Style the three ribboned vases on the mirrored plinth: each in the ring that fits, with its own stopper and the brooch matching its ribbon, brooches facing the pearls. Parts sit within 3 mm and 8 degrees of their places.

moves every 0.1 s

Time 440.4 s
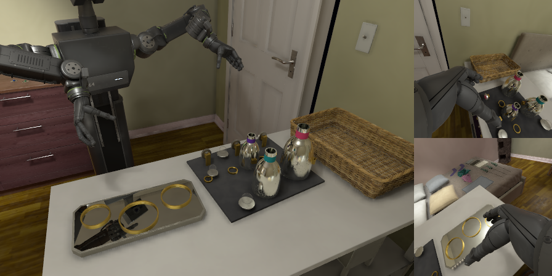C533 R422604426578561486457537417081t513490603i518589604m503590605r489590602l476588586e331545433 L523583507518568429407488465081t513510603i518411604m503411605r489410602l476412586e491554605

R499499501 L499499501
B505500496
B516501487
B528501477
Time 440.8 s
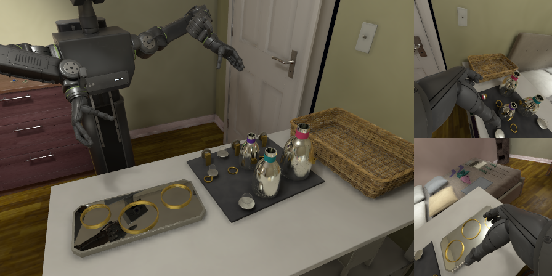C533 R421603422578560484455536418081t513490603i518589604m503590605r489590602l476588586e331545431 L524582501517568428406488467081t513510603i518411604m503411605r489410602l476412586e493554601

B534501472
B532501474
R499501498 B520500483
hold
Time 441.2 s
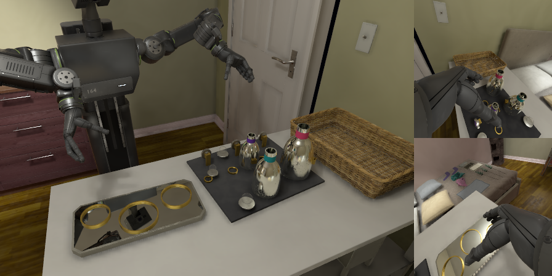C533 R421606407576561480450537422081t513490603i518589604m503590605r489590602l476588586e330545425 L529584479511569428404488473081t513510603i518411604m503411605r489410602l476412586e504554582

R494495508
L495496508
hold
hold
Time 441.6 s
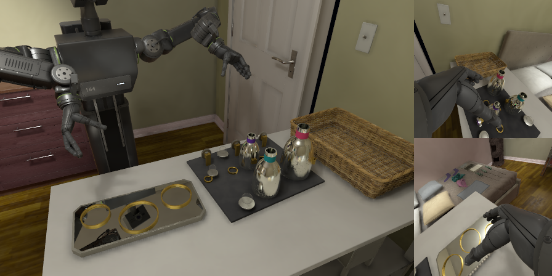C533 R419604410577561479450536421081t513490603i518589604m503590605r489590602l476588586e330545425 L527582483512568427404488473081t513510603i518411604m503411605r489410602l476412586e504554583

hold
hold
hold
hold
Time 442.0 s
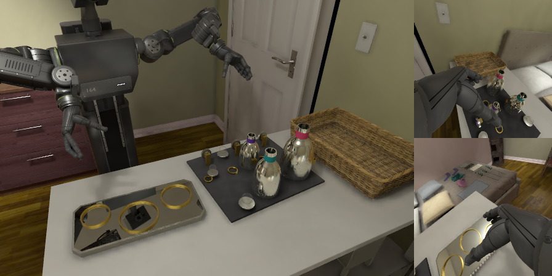C533 R420604410577561479450537421081t513490603i518589604m503590605r489590602l476588586e330545425 L527583482512568428404488473081t513510603i518411604m503411605r489410602l476412586e504554582

hold
hold
hold
L499500501501501499500
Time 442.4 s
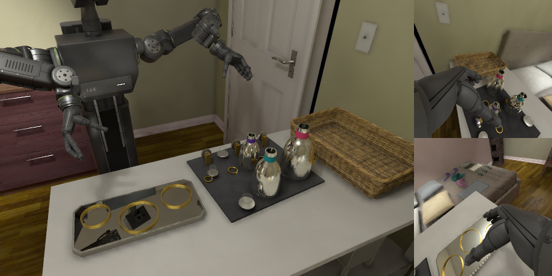C533 R420604410577561479450537422081t513490603i518589604m503590605r489590602l476588586e330545425 L527583482512568428404488473081t513510603i518411604m503411605r489410602l476412586e504554582

L499501501503504498500e501503500
L500504501506508497500e503510499
L502507499510512496500e505514499
L503511498514517494500e507519498
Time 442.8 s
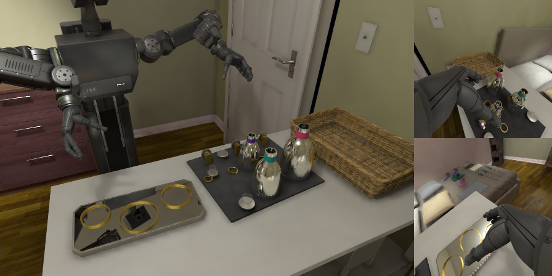C533 R420604410577561479450537421081t513490603i518589604m503590605r489590602l476588586e330545425 L528585482507574433402494482081t513510603i518411604m503411605r489410602l476412586e504556583

L503515496517522491500e508522497
L502517494519527488500e509526495
L502519492522532485500e510528492
L501521489524536483500e511528489
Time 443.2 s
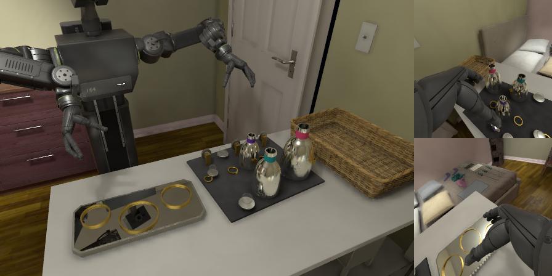C533 R420604410577561479450537421081t513490603i518589604m503590605r489590602l476588586e330545425 L529591480500587451402508515081t513510603i518411604m503411605r489410602l476412586e507564581

L499522485525540480500e512528485
L498521482525543478500
L497519479525545475500
Re500499500 L496517477524546472500e512523475
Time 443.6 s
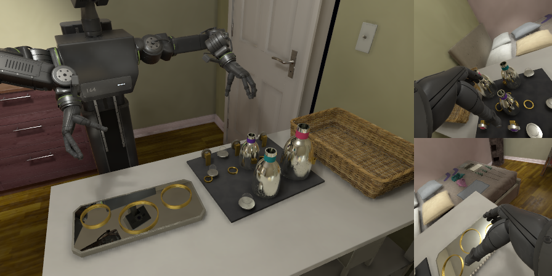C533 R420604410577561479450537421081t513490603i518589604m503590605r489590602l476588586e330545425 L529599474506597478427519565081t513510603i518411604m503411605r489410602l476412586e511574575

L495515475523546471500e512519473
L495511473521545470500e511513472
L495508473519542470500e509511472
L495505474517539471500e508507473
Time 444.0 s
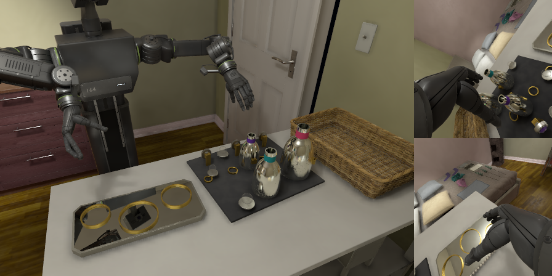C533 R420604410577561479450537422081t513490603i518589604m503590605r489590602l476588586e330545425 L528603465533594492477516596081t513510603i518411604m503411605r489410602l476412586e515580566

L495502476515534473500e507503476
L496500479512529477500
L497499483509523481500
L497499488506517486500
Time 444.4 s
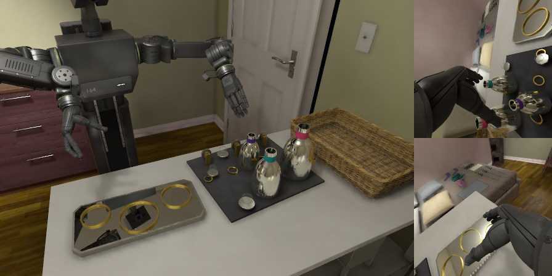C533 R420604410577561479450537422081t513490603i518589604m503590605r489590602l476588586e330545425 L528603458554583490513503599081t513510603i518411604m503411605r489410602l476412586e517581558

L498499493504510491500
hold
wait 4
L498499501
L498498501
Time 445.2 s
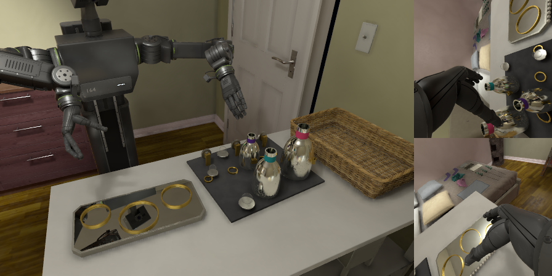C533 R420604410577561479450537422081t513490603i518589604m503590605r489590602l476588586e330545425 L528603457558580489519500598081t513510603i518411604m503411605r489410602l476412586e517581556

hold
L498498501
L498499501
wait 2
L500504501500498500500t500497501i500504501m500504500r500504500l500503502
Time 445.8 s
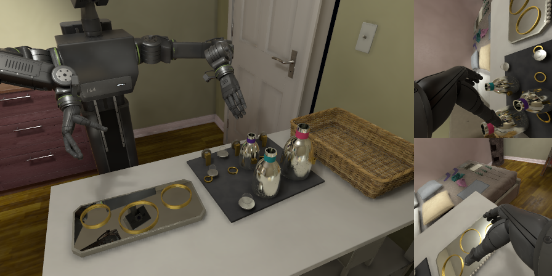C533 R420604410577561479450537421081t513490603i518589604m503590605r489590602l476588586e330545425 L528603457558580489519500598081t513510603i518411604m503411605r489410602l476412586e517581557

L501510500500494500500t500496501i500505501m500505500r500505500
L502517499500489500500t500495501i500505501m500505500r500505500l500503502
L504522498500484500500i500501500m500501500r500503500l500502501
L504525498499481499500t500491502i500505501m500503500l500502501
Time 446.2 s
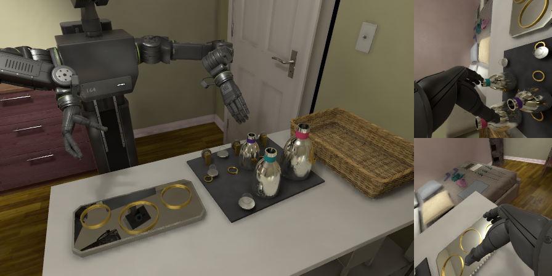C533 R420604410577561479450537422081t513490603i518589604m503590605r489590602l476588586e330545425 L529609457559581497505500600076t513505605i518417605m503416605r490416602l476416588e517583554

L504526498500479499500t500499500i500501500m500502500
L504525498500479499500t500493501i500503501m500502500
L504524498500480500500t500487501i500506501m500503500e500510478
L504522498500482500500t500503499i500499499m500499500
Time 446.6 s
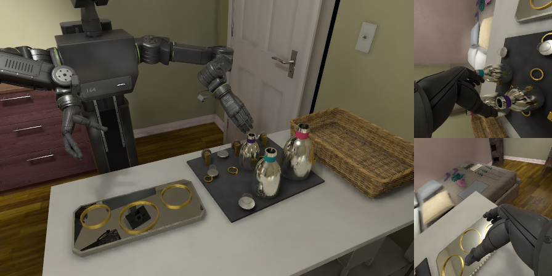C533 R420604410577561479450537422081t513490603i518589604m503590605r489590602l476588586e330545425 L531618456558581512481500598061t513494606i518422607m503419605r490416602l476417588e517587548

L503519499500485500500m500499500
L502515500500489499500i500495499
L502511500500493499500
L501506500
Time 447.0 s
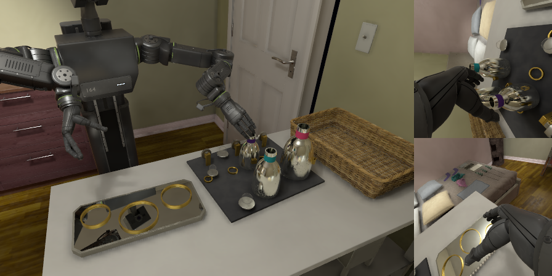C533 R420604410577561479450537422081t513490603i518589604m503590605r489590602l476588586e330545425 L532624456557580519468500595074t513504604i518417605m503417605r490416602l476417588e517590544

hold
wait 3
Lt500501500i500499500r500502500
Lt500503500i501497500m501498500r500516499l501506503
Lt500505499i502495499m501495500r501540485l503529502
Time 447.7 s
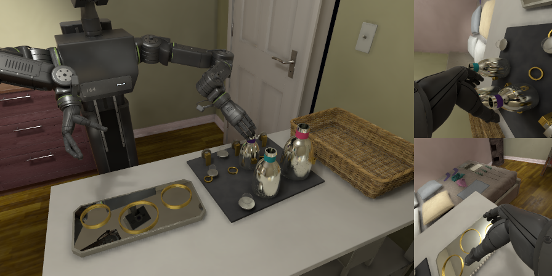C533 R420604410577561479450537422081t513490603i518589604m503590605r489590602l476588586e330545425 L532624456557580519468500595077t513505604i518415605m504417605r490422602l477418589e517590543

Lt500505499i502496499m502494500r502545465l506548485
Lt500504499i501498499m501495500r501528459l505540464
Ll502519462
Lr501502489
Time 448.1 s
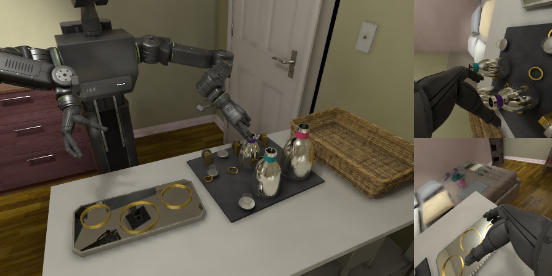C533 R420604410577561479450537422081t513490603i518589604m503590605r489590602l476588586e330545425 L532624456557580519468500595081t513511603i519414605m505411605r491465561l482469559e517590543

Lr501501497l500500494
L499500501t500498501i500501500m500503500r500501497l500499497
L502503502t500492501i501506500m500508500r500500497
L506508503t500488501i501509499m500512500
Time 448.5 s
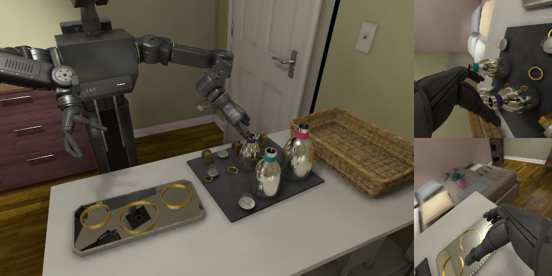C533 R420604410577561479450537422081t513490603i518589604m503590605r489590602l476588586e330545425 L532624456557580519468500595080t513508604i520418606m505414605r492466556l482467550e517590543

L511513505500499501500t500489501m500512500
L514517506i500508499m500512500
L514518506t500496499m500507500
L512517505t500496498i500506500m500505500
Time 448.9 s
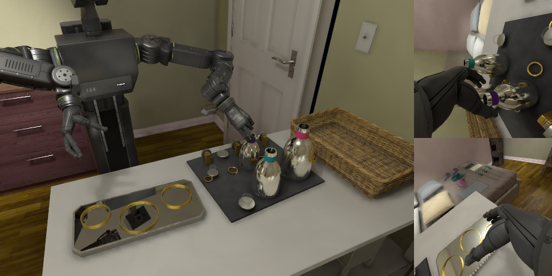C533 R420604410577561479450537421081t513490603i518589604m503590605r489590602l476588586e330545425 L537630457556581520467500594055t513496605i520429605m505429605r492466555l482467550e517591545

L509514504t500493499m500504500
L507510503t500493500i499506500m500507499r500500499l501500499
Lt500499500i500501500m500501500r500499500l501500500
Lt500495500i500502500m500502500r500499500
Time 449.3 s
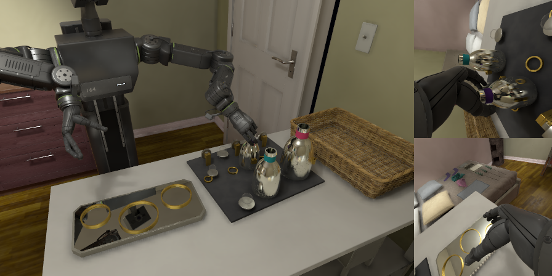C533 R420604410577561479450537422081t513490603i518589604m503590605r489590602l476588586e330545425 L540634458556581520467500594043t513490605i520434605m505434605r492466555l482467550e516592547

L499500501t500499500i500498500m500498500r500500501
hold
Lt500501500
hold
Lt500494500i500506500m500506500
Lt500488500i500511500m500511500
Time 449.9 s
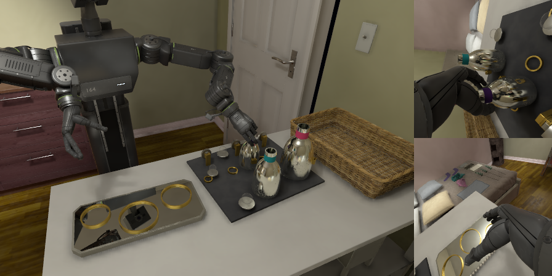C533 R420604410577561479450537421081t513490603i518589604m503590605r489590602l476588586e330545425 L540634458556581520467500594038t513486605i520435605m505436605r492466556l482467550e516592547

Lt500488500i500512500m500512500
Lt500497499i500501500m500501500r500500499
Lt500493498i500502499m500502499r500500498l500500499
Lt501487497i499504499m500505498r500500497l500500498
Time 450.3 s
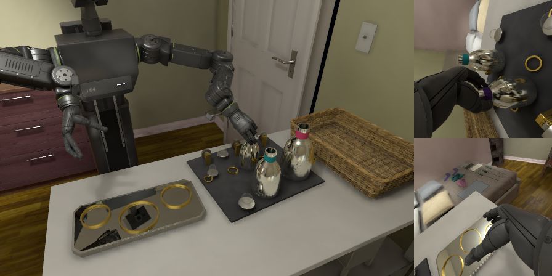C533 R420604410577561479450537421081t513490603i518589604m503590605r489590602l476588586e330545425 L540634458556581520467500594025t513479604i520442605m505441605r492466555l482467549e516592547

L499496501t501487497i499506499m500507498
L499492501t501487497i499507499m500508498r500500498l501500498
L499486500i500508498r500500498l501500498
L499480500t500487496m500508497r500500498
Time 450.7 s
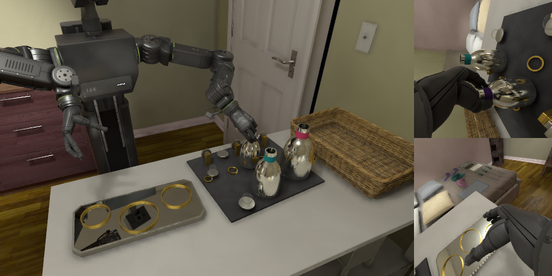C533 R420604410577561479450537422081t513490603i518589604m503590605r489590602l476588586e330545425 L540632458556581519467500594023t513478604i520443605m505442605r492466552l483467547e517591547

L499478501t500486496r500500498l500500498
L498480501r500500498l500500498
L499485501
L499491500i499506499m499507498r500500498l500499498
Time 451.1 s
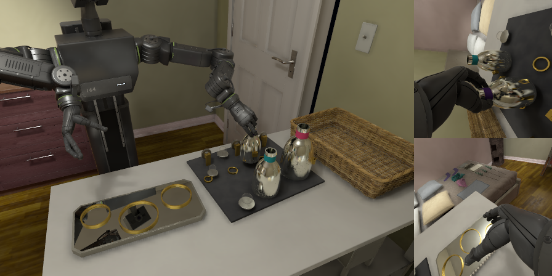C533 R420604410577561479450537421081t513490603i518589604m503590605r489590602l476588586e330545425 L540626459556581519467500594023t513478604i520443605m506442605r492467550l483467545e517590547

hold
hold
Lr499499499l500499499
hold
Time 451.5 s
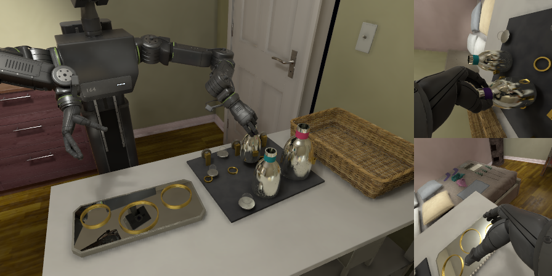C533 R420604410577561479450537422081t513490603i518589604m503590605r489590602l476588586e330545425 L540625458556581520467500594023t513478604i520443605m505442605r492466548l482466543e517589547

R498498501
R493495501 L498496501
R487490500 L498493501500502500500m500508497r500499499
R477482498 L497487500500504500500
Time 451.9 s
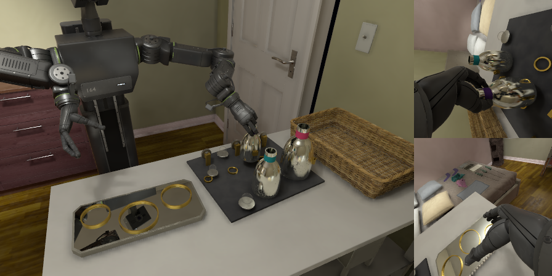C533 R418602410577561479450537421081t513490603i518589604m503590605r489590602l476588586e327545426 L540625458556581519468500595023t513478604i520443605m505442605r491465547l482465543e517589547

R469475496 L495480500500507499500
R462469495 L492471498500511499500
R458467494 L488464495499514500500
R457465494 L482460491499518500500
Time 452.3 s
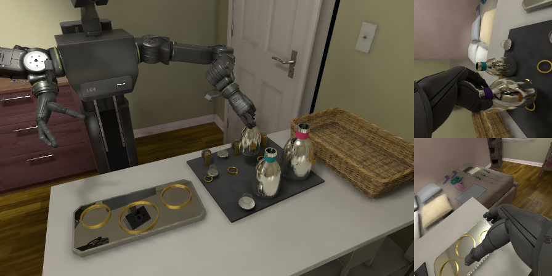C533 R405592408577561479450537422081t513490603i518589604m503590605r489590602l476588586e312547432 L537615457558581511481500598023t513478604i520443605m505442605r491465547l482465543e517586549

R457465494 L476460488500520500500
R457466494 L470463485500522500500e502487495
R458467494e464524524 L466468482500523500500e502490491
R462470494 L463474480500523500500
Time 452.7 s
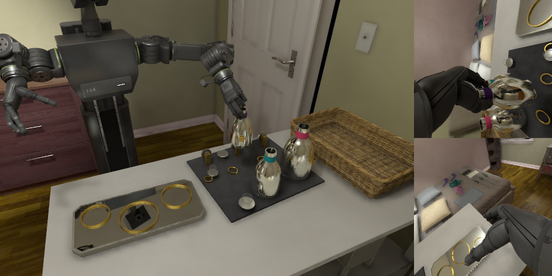C533 R390580405577561480450537421081t513490603i518589604m503590605r489590602l476588586e296555441 L527603451559581496507500600023t513478604i520443605m505442605r491465547l482465543e518583548

R468473495 L461479479500523500500
R476480497 L460485478500523500500
R483486498 L459490478500524500500
L459493479499524500500
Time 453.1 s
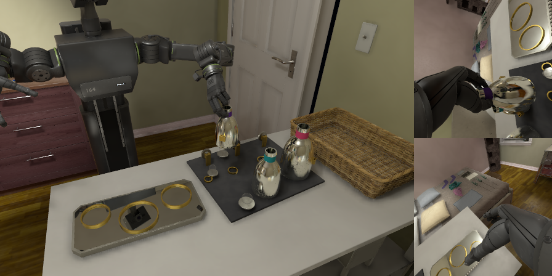C533 R382574404577561480450537421081t513490603i518589604m503590605r489590602l476588586e290561445 L513598442556580480534499594023t513478604i520443605m505442605r491465547l482465543e518582542

R495496500 L459495480499524501500
L459498480499523501500
R499499501 L459500480500523500500
L459502481500523500500
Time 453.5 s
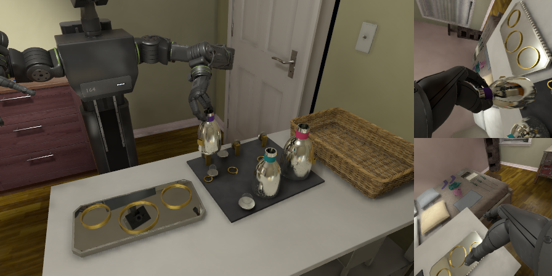C533 R382573404577561479450537422081t513490603i518589604m503590605r489590602l476588586e290562446 L499598435548580465559500581023t513478604i520443605m505442605r491465547l482465543e517583535

L460503481500523500500e497501478
L460505482500524500500e496502477
L460506482499524501500
L459508483500523501500
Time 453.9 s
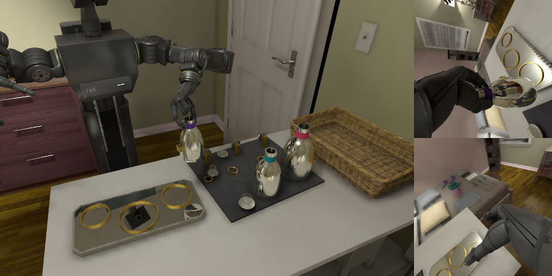C533 R382574404577561479450537422081t513490603i518589604m503590605r489590602l476588586e290562446 L485600427536581453579500561023t513478604i520443605m505442605r491465547l482465543e516584527

L459509483500523501500
L459509483500523500500
L459510482499524500500
L459511482499524500500
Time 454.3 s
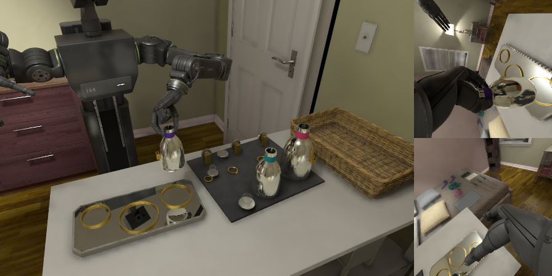C533 R382574404577561479450537422081t513490603i518589604m503590605r489590602l476588586e290562446 L470604421522581445593500537023t513478604i520443605m505442605r491465547l482465543e513587517

L459512482499523500500
L459512482500523500500
L458512481500523500500
L457513481500523500500i498507498r500499500
